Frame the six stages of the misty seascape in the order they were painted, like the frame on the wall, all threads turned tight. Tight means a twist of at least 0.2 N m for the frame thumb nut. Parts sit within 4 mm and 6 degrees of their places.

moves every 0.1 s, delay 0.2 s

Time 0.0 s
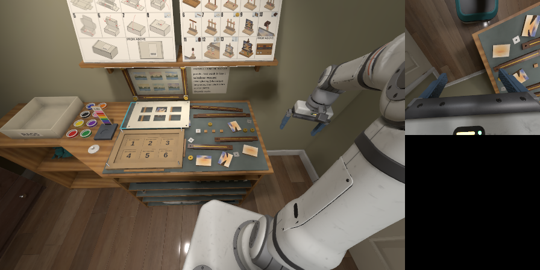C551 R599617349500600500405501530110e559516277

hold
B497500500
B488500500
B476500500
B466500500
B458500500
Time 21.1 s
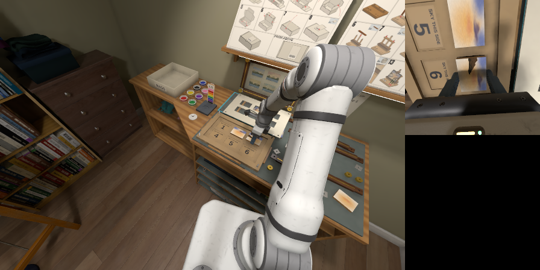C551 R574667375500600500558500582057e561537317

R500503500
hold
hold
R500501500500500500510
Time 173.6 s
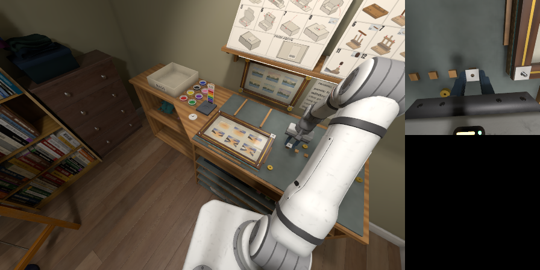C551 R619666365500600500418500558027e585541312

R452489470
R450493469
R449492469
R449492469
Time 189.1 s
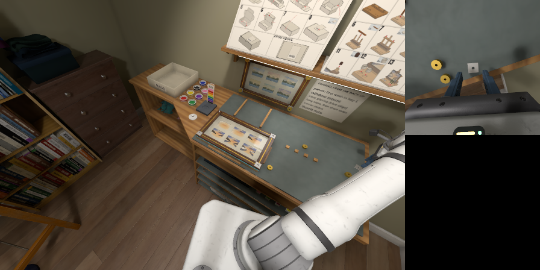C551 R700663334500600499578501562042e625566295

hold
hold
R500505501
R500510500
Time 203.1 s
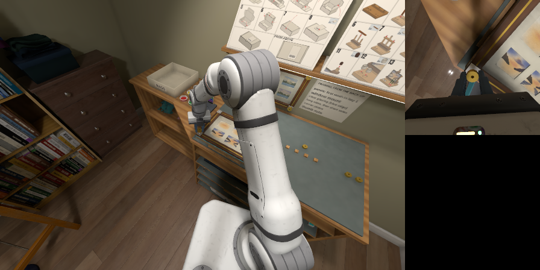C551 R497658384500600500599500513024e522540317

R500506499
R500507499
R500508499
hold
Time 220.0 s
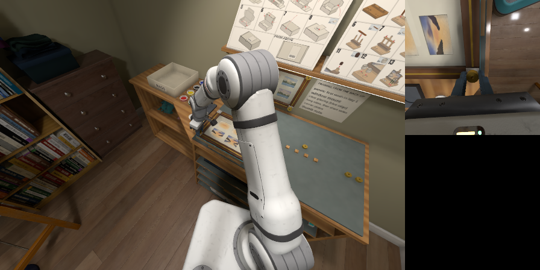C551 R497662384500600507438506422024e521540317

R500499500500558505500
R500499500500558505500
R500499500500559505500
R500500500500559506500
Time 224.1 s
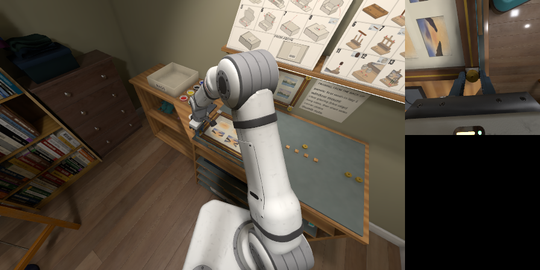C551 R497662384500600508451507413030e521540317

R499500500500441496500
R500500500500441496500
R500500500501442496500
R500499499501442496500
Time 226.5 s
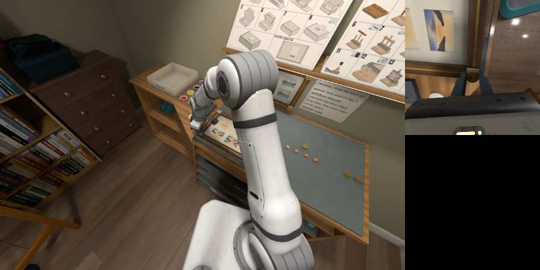C551 R497662384500600507446506416024e521540317

R500500500500558505500
R500500500500559505500
R500499500500559505500
R500499500500558505500
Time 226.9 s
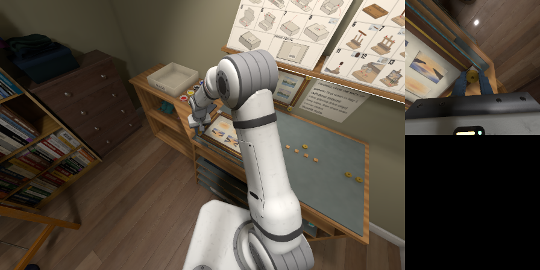C551 R497662384500600508401501488024e521540317

R500499500500558505500
R500500500500559506500
R500500500501559506500
R500500500501558505500
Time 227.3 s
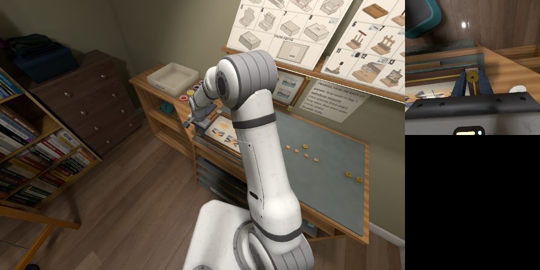C551 R497662384501600507428496569024e521540317

R500500500501558505500
R500500500501559505500
R500500500500559505500
R500500500500558504500
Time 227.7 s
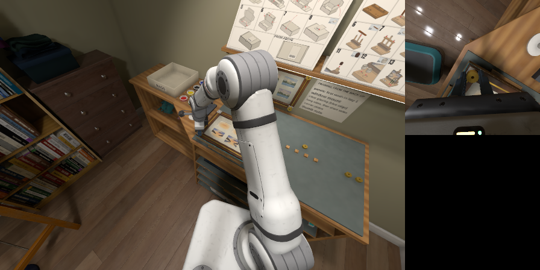C551 R497662384500600507508493599025e521540317

R500500500500554504500
R500499500501534502500
R500499500501512501500
hold
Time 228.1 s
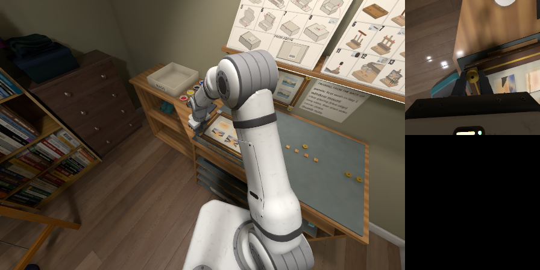C551 R497662384500600507578496563024e521540317

R500499500500500500500
hold
hold
R500499500500500500510
R500499500500500500506
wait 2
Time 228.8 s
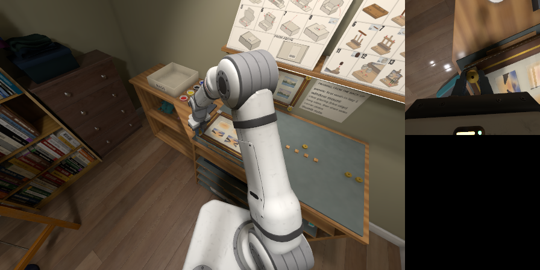C551 R497662384500600507581496559024e521540317

R500500500500496499500
R500500500500477498500
R500500500500457497500
R500500500500449496500
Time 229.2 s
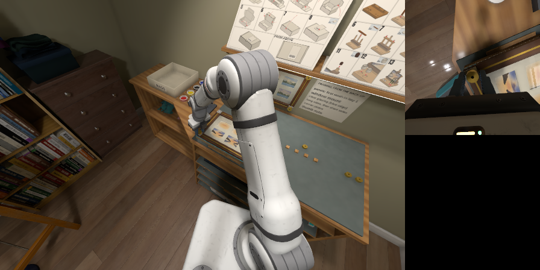C551 R497662385500600507579495561030e521540317

R500500500501447496500
R500500500500446496500
R500500500500446496500
R500500500500447496500
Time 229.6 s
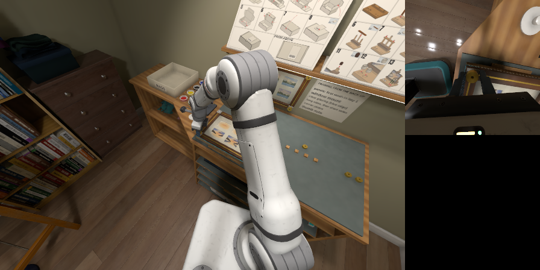C551 R497662385500600508520492598030e521540317

R500500499500447496500
R500500499500446496500
R500500500500446496500
R500500500500446496500
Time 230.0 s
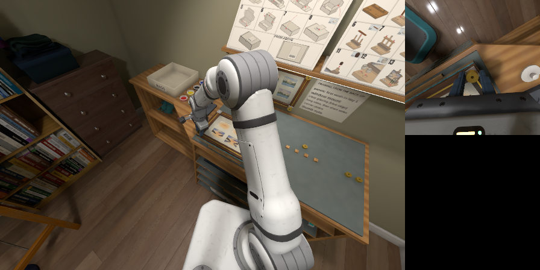C551 R497662385500600507442494582030e521540317

R500499500500447496500
R500499500500447496500
R500500500501446496500
R500500500501446496500
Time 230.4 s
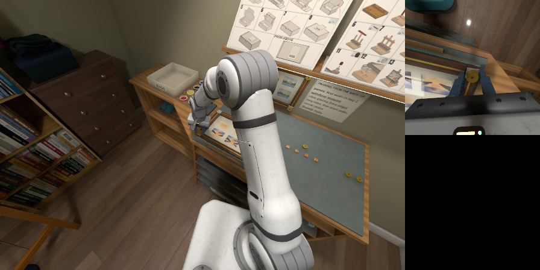C551 R497662384500600507401499514030e521540317

R500500500500447496500
R500500500500447496500
R500500500500450496485
R500499500500469497500
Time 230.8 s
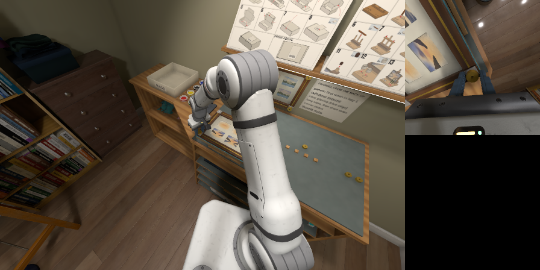C551 R497662385500600508422505438030e521540317

R500499500500489499500
hold
R501500500
hold
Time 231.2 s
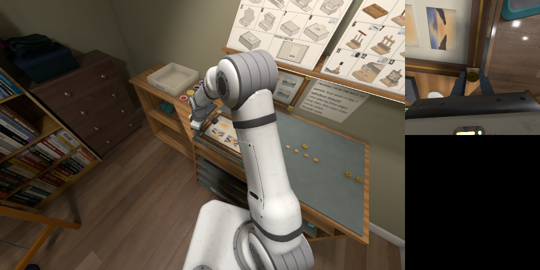C551 R497662385500600507460507409025e521540317

R501500500500504500500
R501500500500522501500
R501500500500541503500
R501500500500550504500
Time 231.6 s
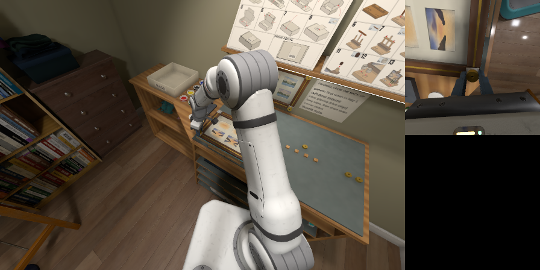C551 R497662385500600507454506411024e521540317

R501500500500552504500
R500500500500552504500
R500500500500552504500
R500500500500552504500
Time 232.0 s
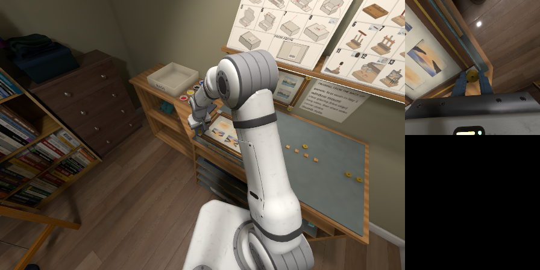C551 R497662385500600507406503466024e522540317

R500500500500551504500
R500500500500551505500
R500500500500552505500
R500500500500552505500
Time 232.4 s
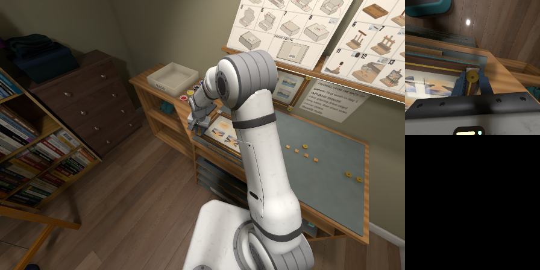C551 R497662385501600507409498542024e521540317

R500500500501552505500
R500500500501552505500
R500499500501549504500
R500499500501539503500
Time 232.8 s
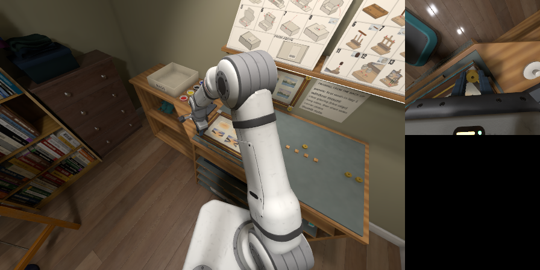C551 R497662385501600507466494594025e521540318

R499499500501529503500
R499499500501522502500
R500500500501518501500
R500500500501517501500
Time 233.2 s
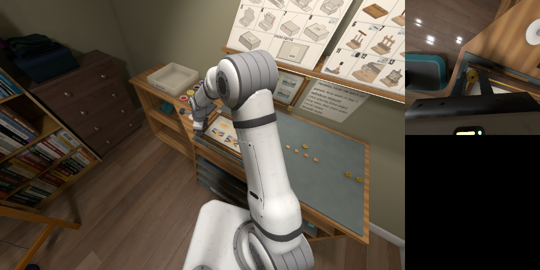C551 R497662384500600507519493598025e521540317

R500500500500516501500
R500500500500509501500
hold
R500500500501501500500
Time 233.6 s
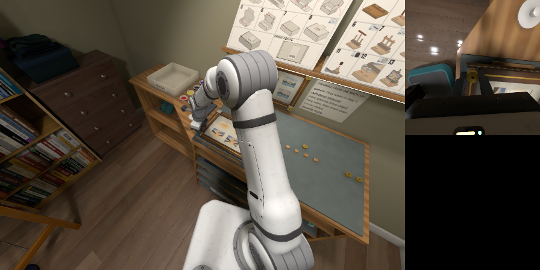C551 R497662384500600507541494591025e521540317

hold
hold
R500500500501512501500
R500500500501523502500
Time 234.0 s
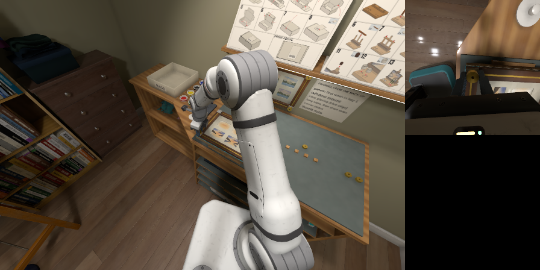C551 R497662384500600507542494590025e521540317

R501499500500517501500
hold
R500499500
hold
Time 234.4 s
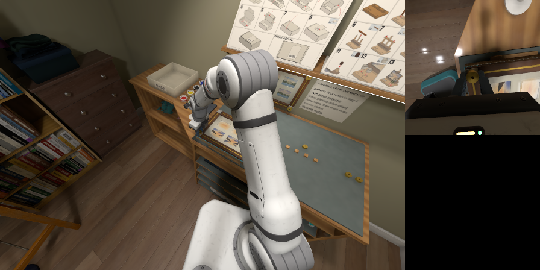C551 R497662384500600507561495579025e522540317

R500499500501501500510
hold
hold
hold
R500499500
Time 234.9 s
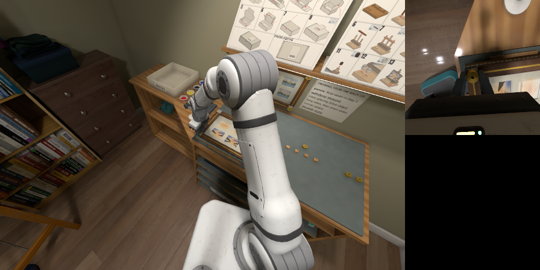C551 R497662384500600507561494579030e521540317

R501491500
R504483500500499500504
R520480497500498500500
R539483495499495500500
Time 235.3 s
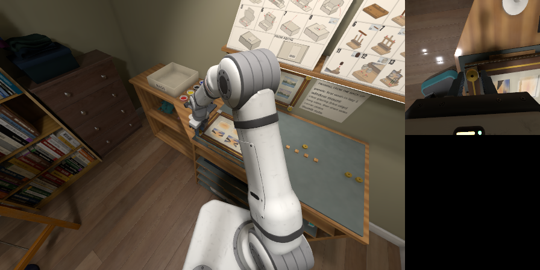C551 R497659384500600508561494579038e522539316

R553490494499487500500
R560498493499480499500
R562502492499474499500
R562503492499471499500
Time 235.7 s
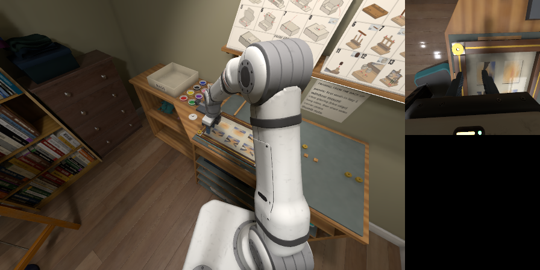C551 R515654382499600507549495587039e530533312

R562502492499469499500
R561502492499469499500
R562503493499469499500
R562503492499469499500
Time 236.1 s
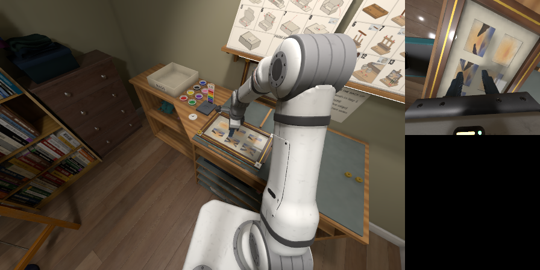C551 R543655379497600504508496600039e544531311

R562503492499469499500
R562502492500469498500
R562502493500469498500
R562502493500469498500
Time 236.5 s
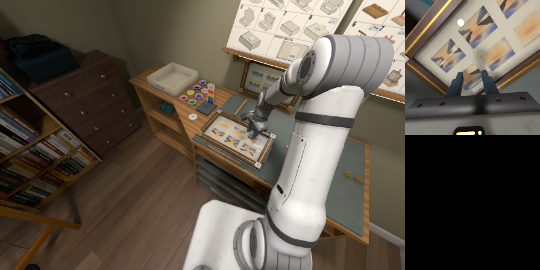C551 R570656375496600501462497593039e557531311

R562503493499468498500
R562503493499468498500
R562502493500469498500
R563502492501469499500
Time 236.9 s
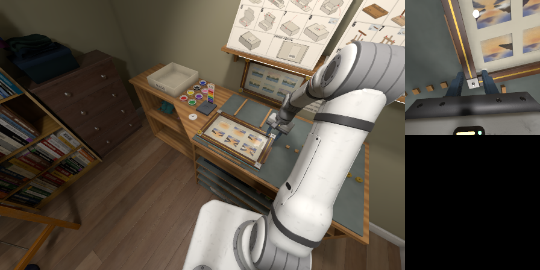C551 R597657372498600499424499565039e570534310

R563502492501470499500
R562503493500473498500
R559504493500479498500
R553505493500486499500
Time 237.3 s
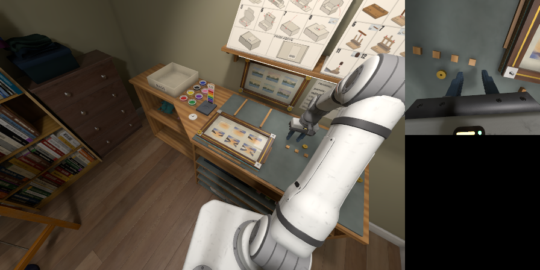C551 R625658368499600500403499525039e584539310

R535510496500493499500
R515514499
R503510500
hold
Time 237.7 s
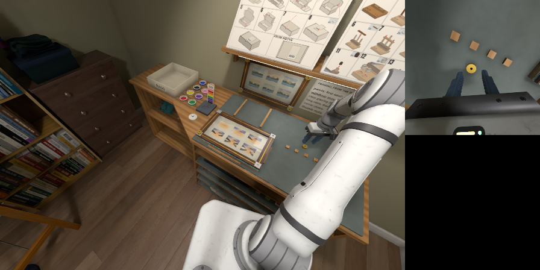C551 R644662366500600499400500507039e595546310

hold
hold
hold
hold
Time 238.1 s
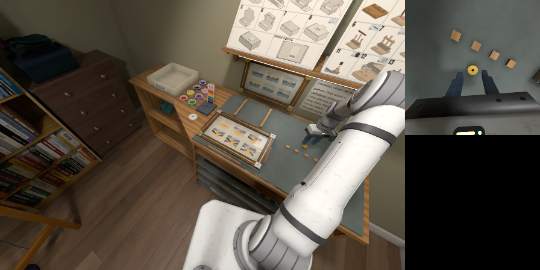C551 R644664366500600499400500507039e596548311

R500505500
R500511500
R500514500
R500514500
R499512500
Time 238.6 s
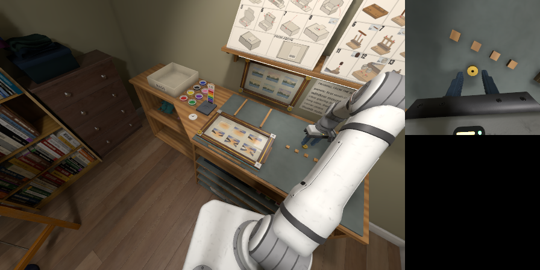C551 R644666366500600499400500507039e597549312

R500510500
R500506500
hold
hold
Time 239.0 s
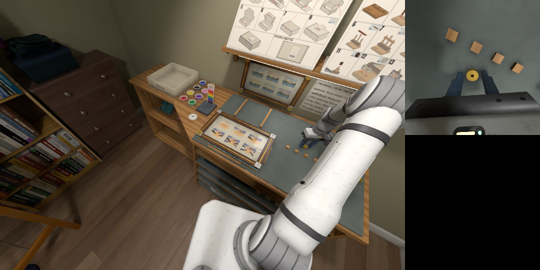C551 R644671366500600499400500507039e598552313

R500499500500500500477
hold
hold
hold
hold
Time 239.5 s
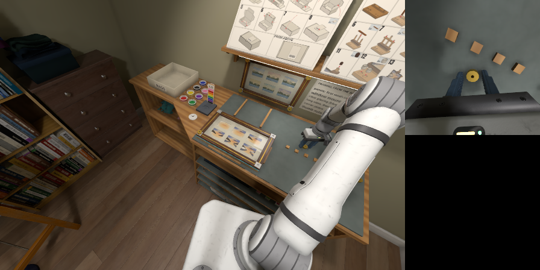C551 R644672366500600499400500507035e598552313

hold
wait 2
R499491500
R496483501500499500500
R483477509500496500500
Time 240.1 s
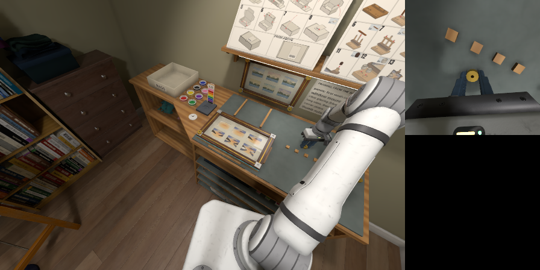C551 R644672366500600499400500507024e598552313

R468477517500491500500
R455483524500479500500
R449491528500466501500
R446495529500457501500
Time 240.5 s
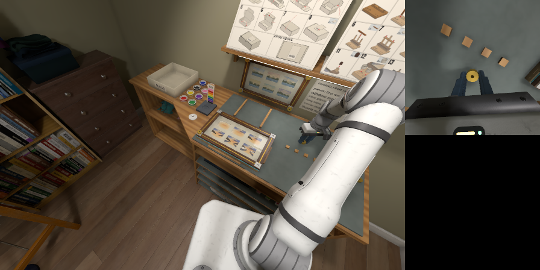C551 R637663370501600499400501501024e592547313

R446496529500453500500
R446495529501452500500
R446495530501452501500
R446495530500452501500
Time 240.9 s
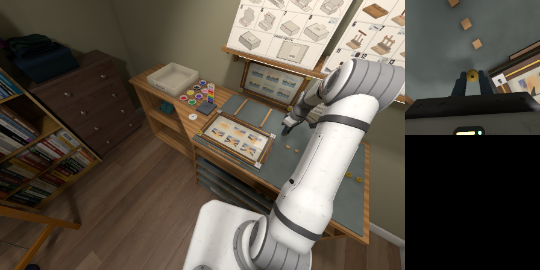C551 R614660382501600499418500443024e580544318

R446495529500451500500
R446495529500451500500
R446495528500452501500
R446495529500452501500
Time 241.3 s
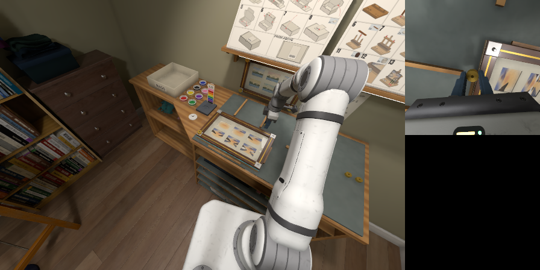C551 R590658395501600499477500403024e568545324

R446495529501451500500
R446496529501451500500
R446495529500452501500
R446495529500453501500
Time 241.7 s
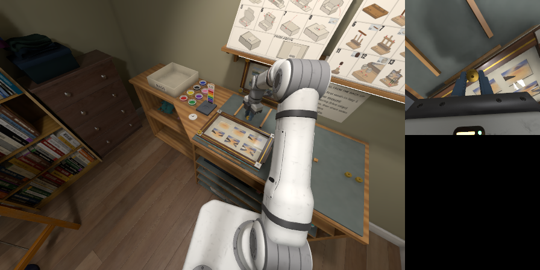C551 R566656408501600499549499413024e556549330

R447495529500456500500
R449496527500466500500
R454499525501478501500
R470507516501489501500
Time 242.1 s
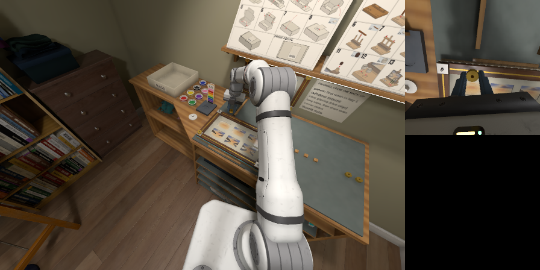C551 R543654421501600499594499466024e544558337

R487513507
R497509502
R500503500500500500500
hold
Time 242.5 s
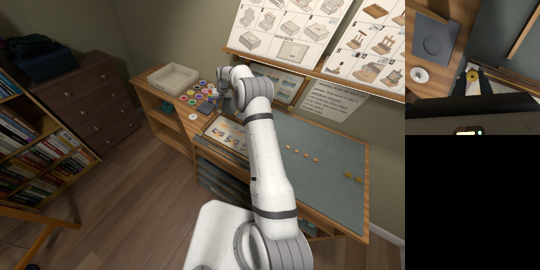C551 R529657429501600500599499486024e537567342

hold
R501503500
R501506500
R500508500
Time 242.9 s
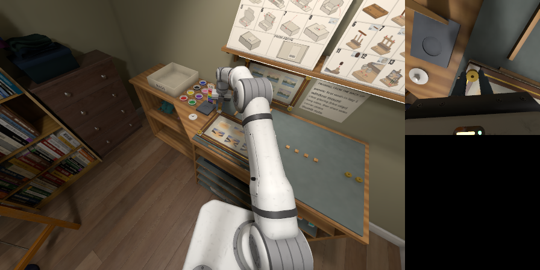C551 R529657429501600500599499487024e537568342

R500507500
R500505500
hold
hold
